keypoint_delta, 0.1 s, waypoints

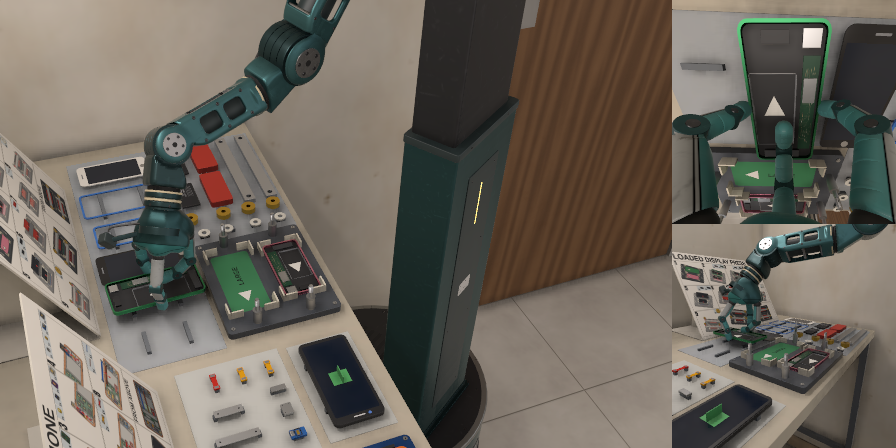R -252 995 1052, 0 100 0, 11 0 99, 59, tips 0 -50 152, 45 26 152, 9 -5 134. Base. Camera 1030, 2 63 77, 100 -3 0

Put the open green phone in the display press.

R533470517531500518468500481t500508499i487493499m500500500 B500500500
